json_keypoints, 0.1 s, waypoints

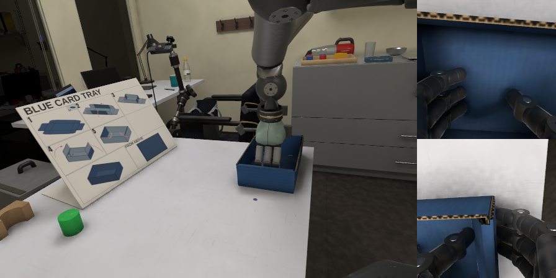R 515 -71 770, -1 8 -100, 2 -100 -8, 23, tips 0 -22 145, 23 18 146, 0 18 146, -23 18 146. L 478 73 761, 0 0 -100, 2 -100 0, 45, tips 0 32 145, 23 -31 147, 0 -31 147, -23 -31 147. Base. Camera 344 723 1127, 41 -83 -37, -91 -41 -9
{"right": {"points": [516.2, -81.1, 889.9, 514.7, -50.0, 772.1, 515.4, -92.6, 768.6], "thumb": [0.0, -22.1, 144.6], "index": [23.0, 18.3, 146.1], "middle": [0.0, 18.4, 146.0], "ring": [-23.0, 18.4, 145.9]}, "left": {"points": [478.1, 72.7, 880.6, 478.6, 40.5, 760.5, 477.5, 105.9, 760.8], "thumb": [0.0, 32.1, 145.1], "index": [23.0, -31.3, 146.7], "middle": [0.0, -31.0, 146.7], "ring": [-23.0, -30.7, 146.6]}, "base": [0.0, 0.0, 0.000]}

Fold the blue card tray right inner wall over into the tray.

{"right": {"points": [516.3, -64.5, 888.4, 515.6, -46.2, 768.0, 516.4, -88.4, 769.0], "thumb": [0.0, -22.8, 144.5], "index": [23.0, 17.7, 145.1], "middle": [0.0, 17.6, 145.0], "ring": [-23.0, 17.6, 144.9]}, "left": {"points": [478.2, 75.1, 872.5, 478.1, 44.4, 752.4, 477.0, 106.9, 752.7], "thumb": [0.0, 29.8, 145.0], "index": [23.0, -28.3, 146.7], "middle": [0.0, -30.7, 147.2], "ring": [-23.0, -30.9, 146.8]}, "base": [0.2, -0.4, 0.000]}
